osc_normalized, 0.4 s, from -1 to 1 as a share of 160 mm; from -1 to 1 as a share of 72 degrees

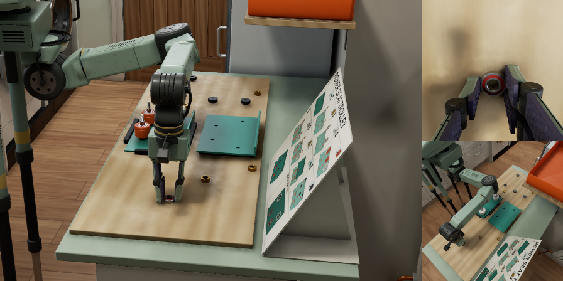R 564 -412 33, 0 0 -100, -99 13 0, 25. Base. Camera 617 -1782 796, 2 91 -42, 100 -2 2

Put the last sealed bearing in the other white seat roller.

[-0.003, 0.076, 0.155, 0.000, 0.000, 0.000, 0.75, 0.000, 0.000, 0.000]
